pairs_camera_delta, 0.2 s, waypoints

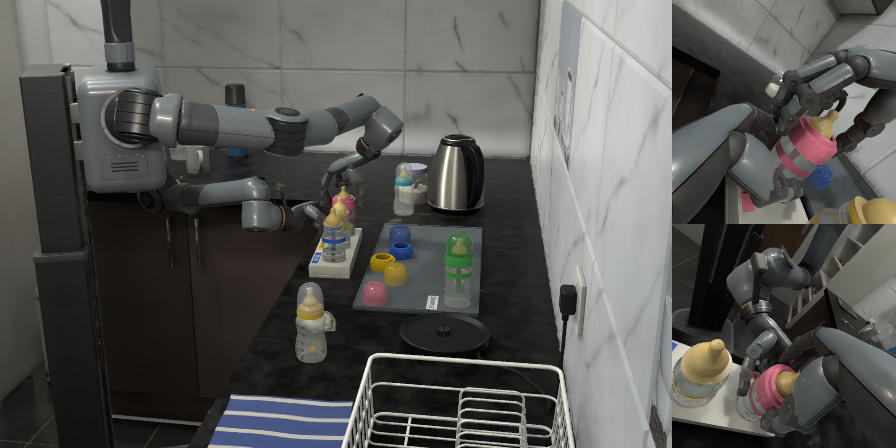R 17 -59 2096, 1 95 33, -92 -12 37, 66, tips 17 5 124, 27 88 125, 6 88 125, -13 41 66. L 15 -9 2112, 95 29 -8, -17 32 -93, 48, tips 17 -14 124, 26 -79 125, 6 -78 125, -14 -43 56. Base. Camera 727, -1 -95 -32

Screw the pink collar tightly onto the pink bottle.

R: position x=+1 y=+0 z=-1 rotation rx=-0.7 ry=-2.3 rz=-1.3 grip=+1 thumb thumb_x=+0 thumb_y=+0 thumb_z=+0 index index_x=+0 index_y=+0 index_z=+0 middle middle_x=+0 middle_y=+0 middle_z=+0 ring ring_x=+0 ring_y=+0 ring_z=-1 | L: position x=+0 y=+0 z=+0 grip=-15 thumb thumb_x=+5 thumb_y=-44 thumb_z=-15 index index_x=-2 index_y=+24 index_z=-5 middle middle_x=+0 middle_y=+22 middle_z=-7 ring ring_x=+0 ring_y=+0 ring_z=+0 | base forward=+0 left=+0 turn_left=+0.0
